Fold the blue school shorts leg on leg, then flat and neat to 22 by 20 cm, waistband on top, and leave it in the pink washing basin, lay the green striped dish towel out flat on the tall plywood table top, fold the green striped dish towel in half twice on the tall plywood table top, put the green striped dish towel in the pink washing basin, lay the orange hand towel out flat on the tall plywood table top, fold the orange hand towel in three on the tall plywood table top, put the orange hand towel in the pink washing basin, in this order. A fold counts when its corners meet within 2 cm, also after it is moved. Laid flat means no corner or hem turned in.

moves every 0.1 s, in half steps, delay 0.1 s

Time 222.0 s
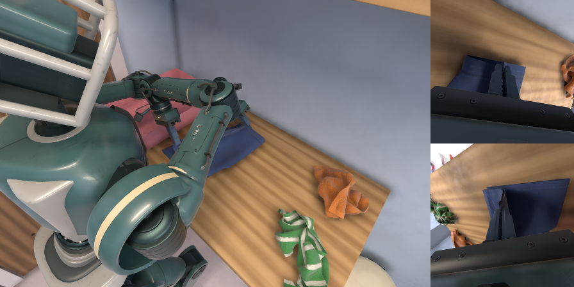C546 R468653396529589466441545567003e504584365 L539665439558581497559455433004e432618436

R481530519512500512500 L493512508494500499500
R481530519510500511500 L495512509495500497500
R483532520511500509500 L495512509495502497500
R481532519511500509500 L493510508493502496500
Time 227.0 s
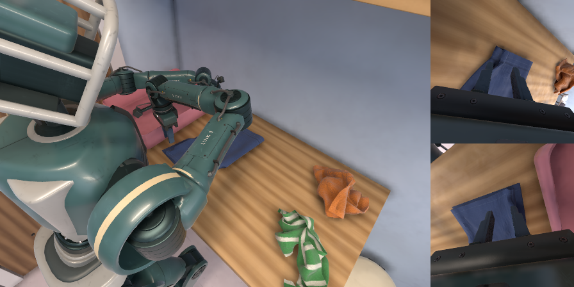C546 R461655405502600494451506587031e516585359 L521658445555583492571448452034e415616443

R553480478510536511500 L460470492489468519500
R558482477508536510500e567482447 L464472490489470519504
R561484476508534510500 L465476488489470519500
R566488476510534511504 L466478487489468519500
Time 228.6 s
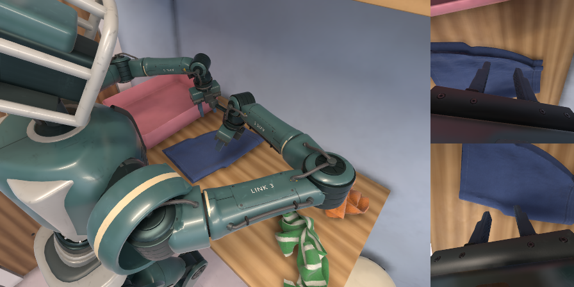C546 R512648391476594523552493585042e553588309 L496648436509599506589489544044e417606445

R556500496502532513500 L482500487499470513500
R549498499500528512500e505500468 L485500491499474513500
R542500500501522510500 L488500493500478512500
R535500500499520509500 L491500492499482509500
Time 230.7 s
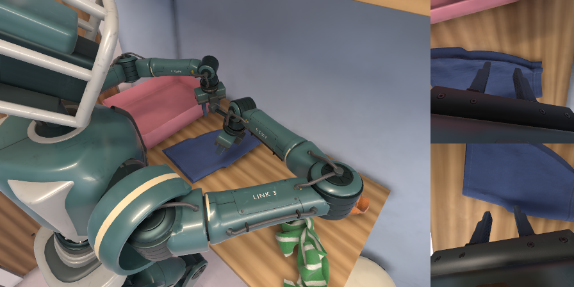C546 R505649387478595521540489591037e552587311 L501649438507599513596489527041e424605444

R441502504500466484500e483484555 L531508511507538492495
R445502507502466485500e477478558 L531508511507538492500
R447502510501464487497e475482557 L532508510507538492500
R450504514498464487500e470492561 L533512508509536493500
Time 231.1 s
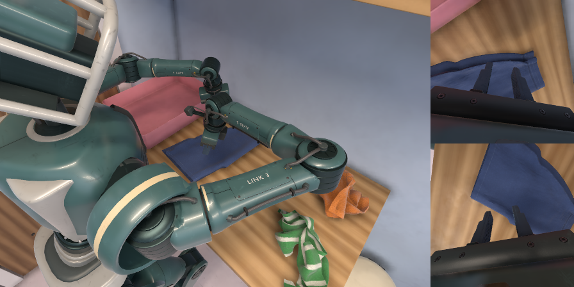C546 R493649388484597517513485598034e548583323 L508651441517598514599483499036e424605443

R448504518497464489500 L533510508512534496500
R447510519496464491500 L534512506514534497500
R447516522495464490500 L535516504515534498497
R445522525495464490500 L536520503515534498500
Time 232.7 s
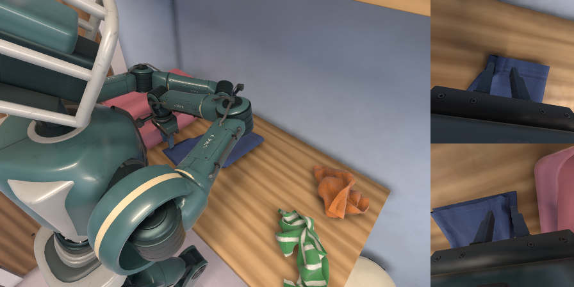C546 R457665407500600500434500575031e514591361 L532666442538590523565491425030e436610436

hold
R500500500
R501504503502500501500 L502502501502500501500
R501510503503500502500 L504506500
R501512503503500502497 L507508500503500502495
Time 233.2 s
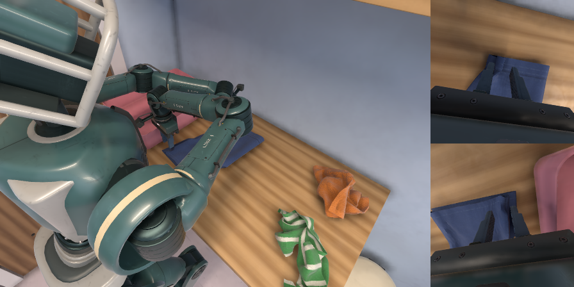C546 R458665407500600501434499575031e514591361 L532666442538589524565492425030e437610435

R501512503502500504500 L506508501
R501512503 L504506500502498504500
R502512504502500501500 L504506500
R501510503503500502500 L506506501503500502500
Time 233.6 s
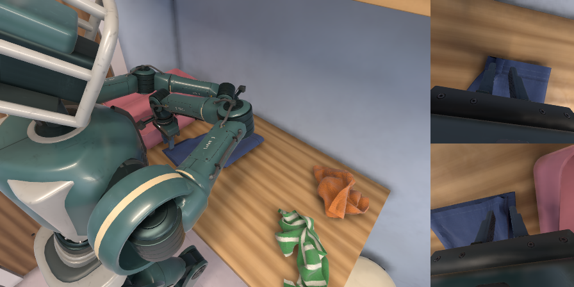C546 R458668408498600502434497575028e515593360 L534668441536590525566495425025e439610434

R501510503 L505508503503500502496
R499512502502500504500 L504508500503500502500
R499512502 L504508500502500504500
R501512503503500502500 L503508502
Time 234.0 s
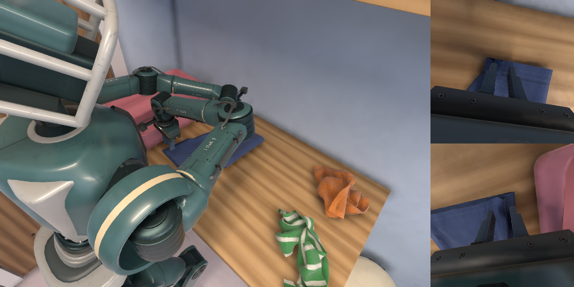C546 R458670408496600504434494575028e516595360 L535669442535590527566497425021e441611432

R501512503503500502500 L503508502503500502500
R500512500 L503508502
R500512500502500501500 L504508500
R500512500 L503508502
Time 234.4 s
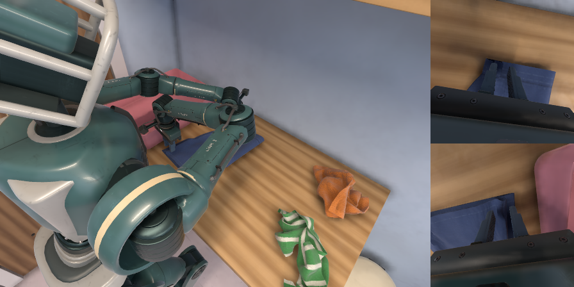C546 R458673409495600506434492575028e516596359 L535671442533590529566499425021e443611431

R500512500 L502510504
R500512500 L502510504
R500512500 L503508502
R500510500 L505508503
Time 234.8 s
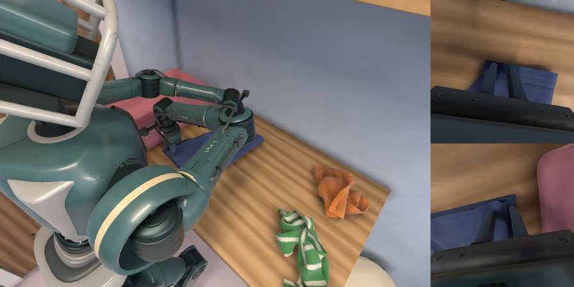C546 R458675409495600506434492575028e516598359 L536673443533590529566499425021e443612430

R500510500 L505508503
R500508500 L503506502
hold
hold
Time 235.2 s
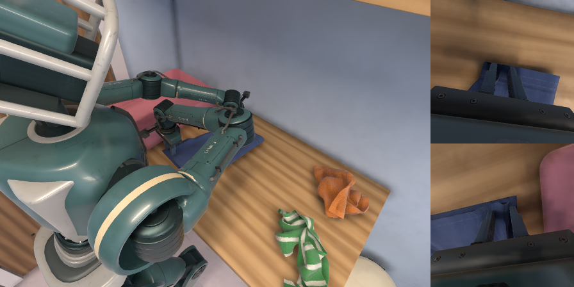C546 R458677409495600506434492575028e516598359 L537674443533590529566499425021e444613429

hold
R500500500500500500492 L500502500499500502493
hold
L500500500500500500500
R500500500500500500503
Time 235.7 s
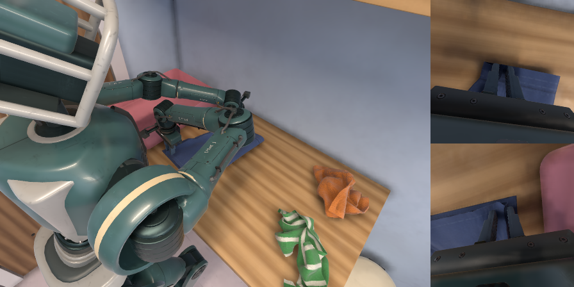C546 R458677409495600506434492575020e516598359 L537674443533590528566500425014e444613429

hold
R500500500500500500497 L500500500500500500497
hold
hold
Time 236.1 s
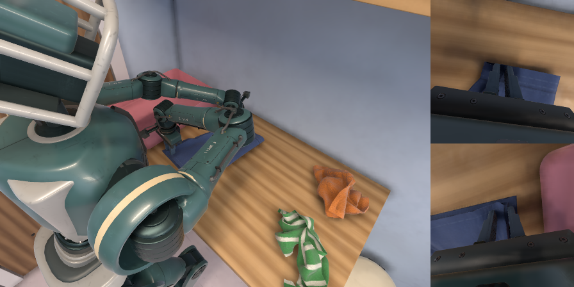C546 R458677409495600506434492575017e516598359 L537674443533590529566500425011e444613429

hold
R500500500500500500494 L500500500500500500497
hold
L500502500500500500503
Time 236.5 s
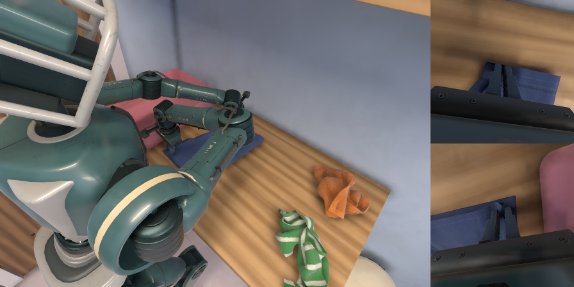C546 R458677409495600506434492575011e516598359 L537674443533590529566500425006e444612429

hold
R500502500500500500497 L500502500500500500497
hold
hold
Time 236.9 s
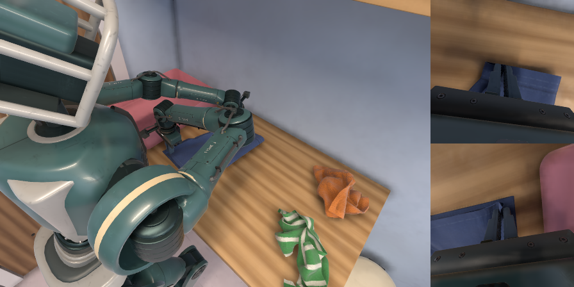C546 R458677409495600507434492575007e516598359 L537674443533590529566500425003e444613429

R500500500 L500500500500500500504
R500500500500500500495 L502500501500500500495
hold
hold
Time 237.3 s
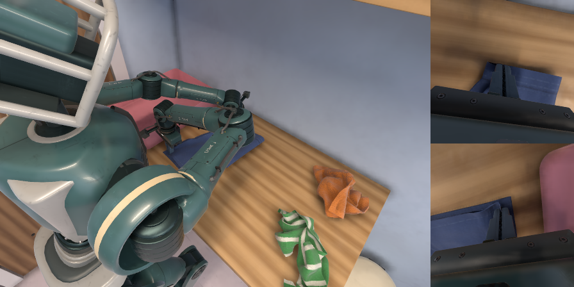C546 R458677409495600507434492575002e516598359 L537674443533590529566500425002e444613429

hold
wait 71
R500498500 L500498500498500499500
R499492502 L500494500496500495500
R499488502 L500490500491500492500
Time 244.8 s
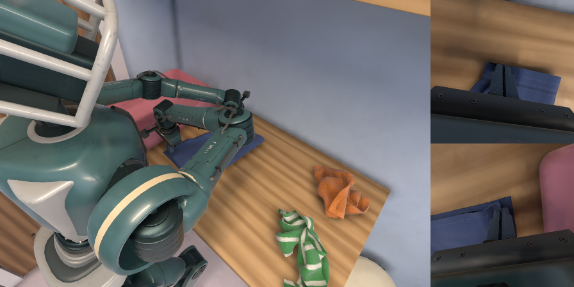C546 R458676409495600507434492575002e516598359 L537674443534590528566498425002e443612430

R499486502 L497488501489500491500
R499488502 L495492504486500489500
R496492502498500499500 L498496503484500488500
R495496504497500498500 L497500505482502487500
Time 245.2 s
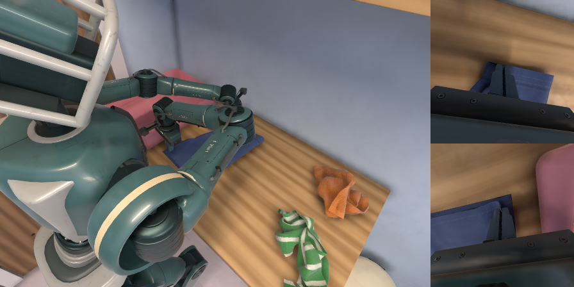C546 R457674409495600506434492575002e515597360 L536672444541589519566485426002e439613433

R495498504497502498500 L495500504480502486500
R496498502497502498500 L493502508479502488500
R496498502495500497500 L493502508481502489500
R495498504 L492500509481500489500
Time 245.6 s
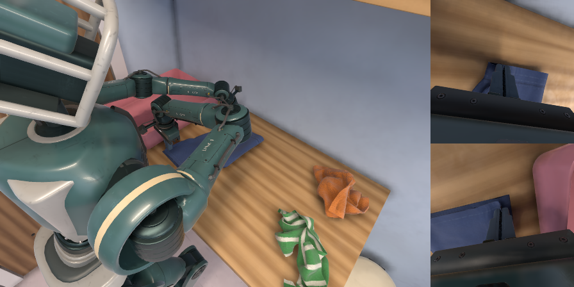C546 R457674410497600503434496575002e513597361 L535672445549587505562469428002e433616435

R493498503498500496500 L489500510479500488500
R495500504498500496500 L489502510482502487500
R495500504495500497500 L491502511484502488500
R495500504 L493502508486500492500
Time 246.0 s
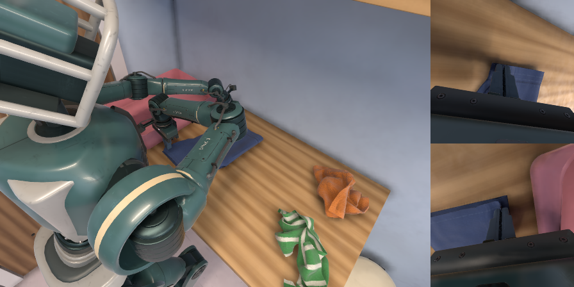C546 R455673411499600501434499575002e510597363 L533672447557582494558455433002e428620437

R496500502 L494502506490500494500
hold
L499500502
hold
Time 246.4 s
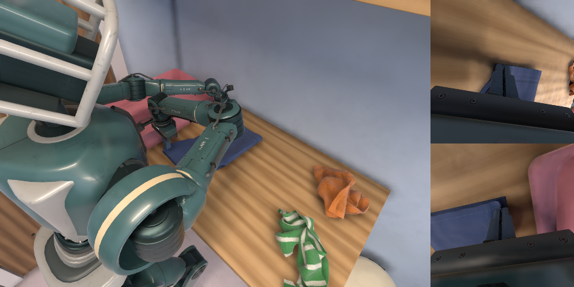C546 R455673411499600500434499575002e509597363 L532672448559580490557450435002e427621437

hold
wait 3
R500504500 L500504500
R500506500 L499506502
R499506502 L497508501
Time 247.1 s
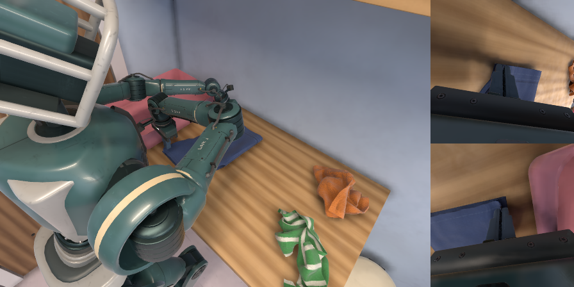C546 R455674411499600500434499575002e509597363 L532673448559580490557450435002e427621437

R499504502500500500510 L497504501500500500510
R497502501500500500504 L496502502500500500505
hold
R497500501 L498500503
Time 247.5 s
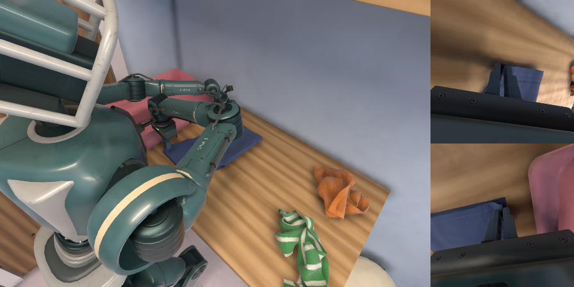C546 R455675411499600500434499575003e509598363 L532673449559580490557450435004e426621437

R498500503500500500507 L498500503500500500506
R498500503 L497500505
R496500502498500499508 L495498504500500500506
R496500502 L495498504
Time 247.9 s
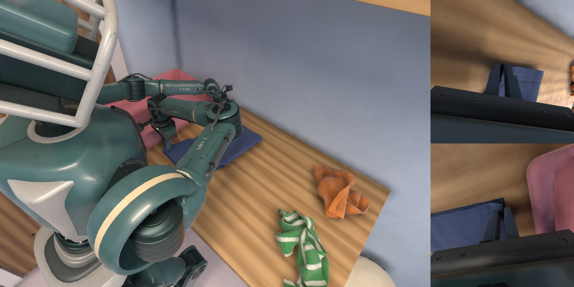C546 R454675412499600500434500575012e508598364 L531673450559580490557450435015e426621438

R498500503 L496498502
R498500503 L496498502
R496500502 L495498504
R495500504 L493498508
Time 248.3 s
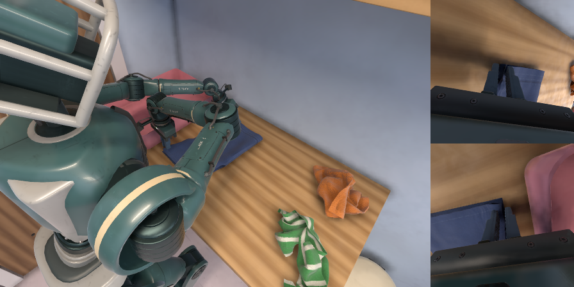C546 R453675412500600499434500575012e507598364 L530673450559580490557450435015e425621438

R494500506 L493498508500500500503
R494500506 L492498509
R495498504 L489496510
R498498503502500501500 L489494510
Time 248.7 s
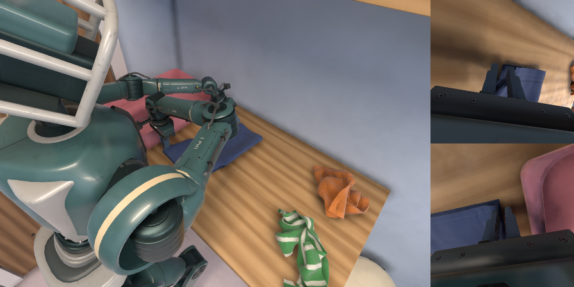C546 R452674414500600499434500575012e505598365 L528672452559580490557450435018e423621439

R499496502 L490494508
R500490500503500502500 L490490508
R500484500505500503500 L489488507
R500478500505500503500 L489482507
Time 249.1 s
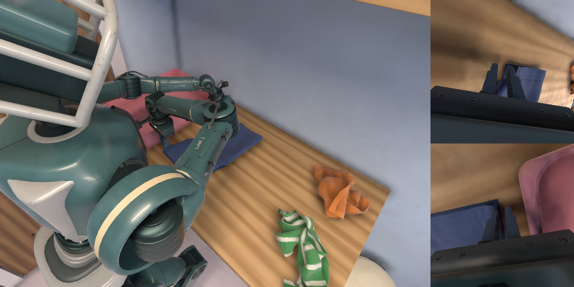C546 R452673414498600502434497575012e507597364 L526670454559580490557450435018e421620440

R500470500502500504500 L490480505500500500503
R500464500504500505500 L490476505
R500466500 L488476504
R500478500503500502500 L492484502
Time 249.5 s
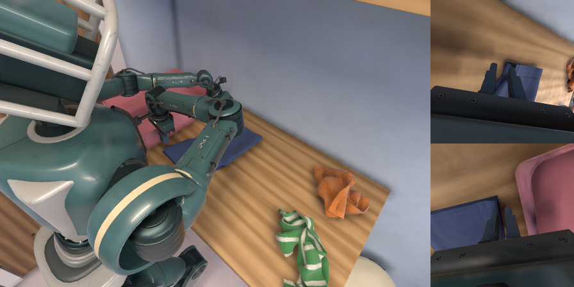C546 R452666414495600505434493575012e510593363 L524666455559580490557450435021e418618442

hold
hold
hold
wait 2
L504500498501500503497
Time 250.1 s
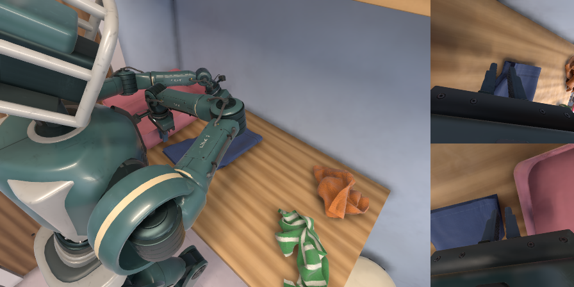C546 R452665414495600505434493575012e510593363 L523665455559580490557450435021e418618442

L507500497504500505495
L511500493510500506500
L515500490512500507496
L519500488514500511500
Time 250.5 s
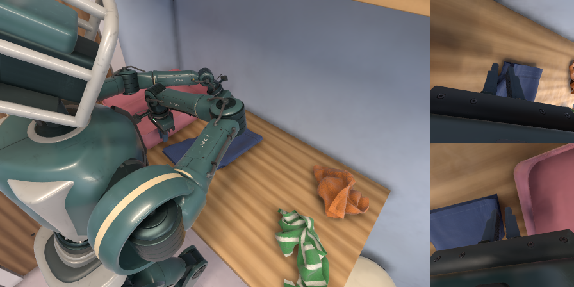C546 R452665414495600505434493575012e510593363 L526665454556583495559456432012e421616441

L519500488518498513497
L521500485520498514500
L521502485520500514500
L521502485518500513500
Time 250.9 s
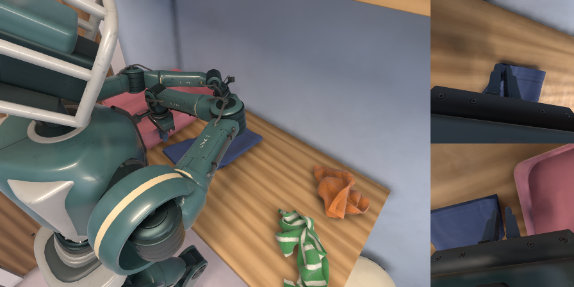C546 R452665414495600505434493575012e510593363 L530665451547588507563472428007e429613439

L521502485518500513500
L520504482516500512500
L521508480513500513493
L520512482513498513500
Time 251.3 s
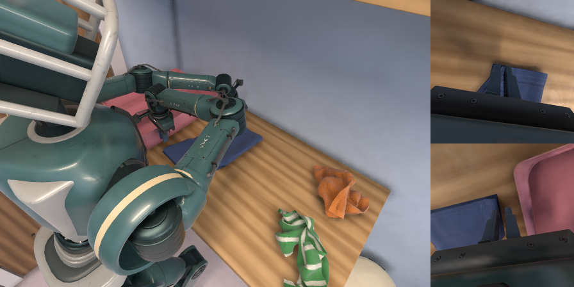C546 R452665414495600505434493575012e510593363 L534666447539591517565486425007e438610435

L519512484513500513500e543484472
L511508490e530474485
L504502498e513470498
Le505468503
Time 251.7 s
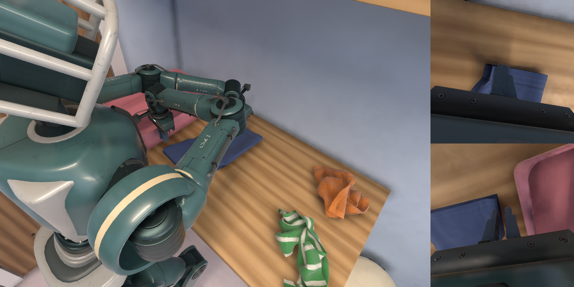C546 R452665414495600505434493575012e510593363 L537668445533591523566495425000e444606431

Le503466502
Le507462500
Le511466497
L501506498503500502500
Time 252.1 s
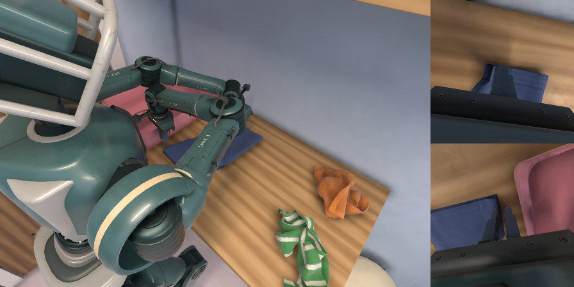C546 R452665414495600505434493575012e510593363 L537668445534591523566495425000e445598431

L502512497508500507500
L498520499508500507500
L494524506
L488522512
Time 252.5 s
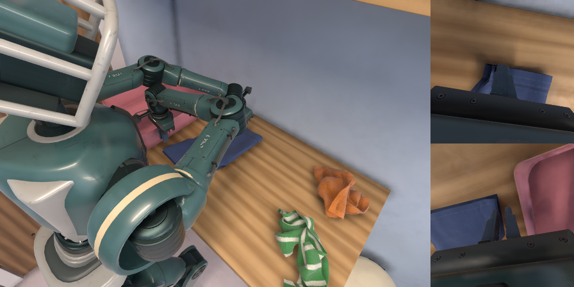C546 R452665414495600505434493575012e510593363 L536672445530591527566500425000e448599429

L486516515
L486510512
L487508511
L489506510
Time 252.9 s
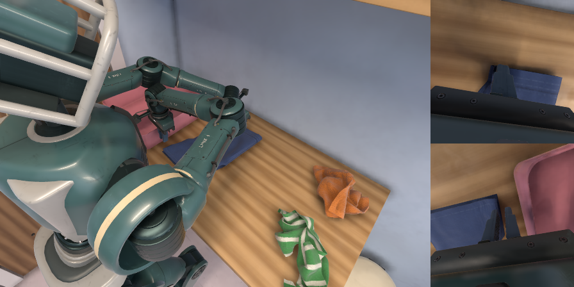C546 R452665414495600505434493575012e510593363 L534674447531591527566500425000e445600431

L492504509
hold
hold
hold
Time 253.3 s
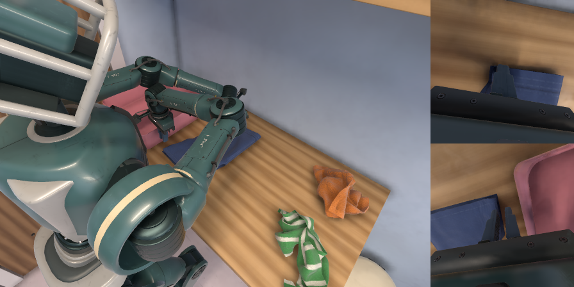C546 R452665414495600505434493575012e510593363 L533674449531591527566500425000e444601432

hold
L499502502
L499504502
hold
L502502501
L502502501
L500504500
